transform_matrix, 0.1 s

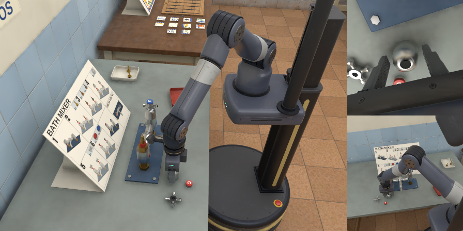R 407 415 846, 0 1 -100, -11 -99 0, 58. Base. Camera 430 1111 1732, -2 -75 -66, -100 1 2
matrix: 0.994 -0.107 -0.001 0.407 -0.107 -0.994 0.005 0.415 -0.002 -0.005 -1.000 0.846; gripper: 0.058
base: 0.000 0.000 0.000

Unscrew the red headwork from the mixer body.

matrix: 0.979 -0.206 -0.001 0.407 -0.206 -0.979 0.005 0.415 -0.002 -0.004 -1.000 0.882; gripper: 0.047
